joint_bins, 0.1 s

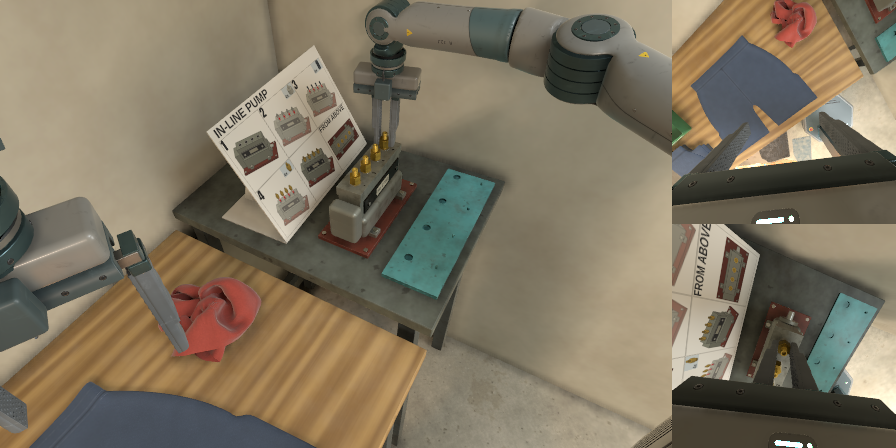R joints 95 9 -103 37 -78 86 -105, 817 -150 171, 0 0 -100, -74 -67 0, 21. L joints -2 122 17 118 125 -87 33, 411 437 394, 0 0 -100, 0 -100 0, 128. Torso joints 744. Base. Camera 150 325 752, 62 -31 -72, -50 -87 -5

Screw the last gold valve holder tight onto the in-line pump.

128 128 127 128 129 128 171 1 128 128 128 128 128 128 128 255 128 128 128 128
